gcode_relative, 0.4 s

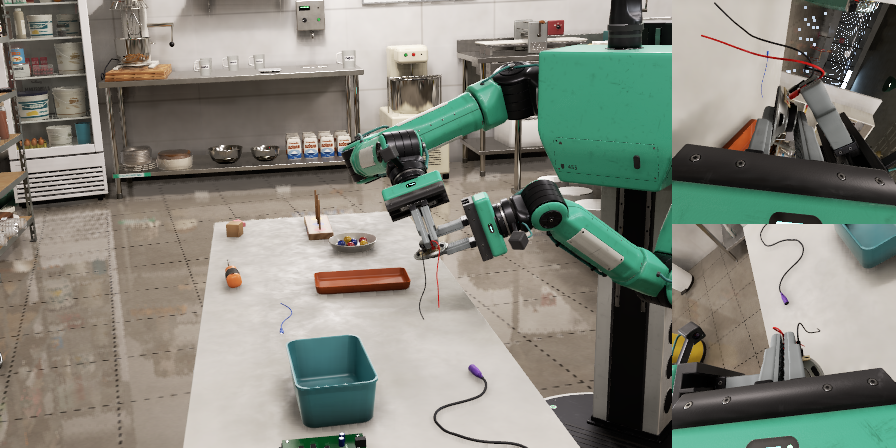R 717 -81 179, 45 62 -64, 57 -76 -32, 3. L 682 -97 158, 55 -77 -33, 21 -25 94, 23. Camera 1933 719 606, -74 -62 -26, -63 77 -4

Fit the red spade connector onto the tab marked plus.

T1 G91 G1 X9.3 Y4.3 Z18.1 A0.0 B0.0 C0.0 S0.3
T2 G91 G1 X0.0 Y0.0 Z0.0 A0.0 B0.0 C0.0 S0.9
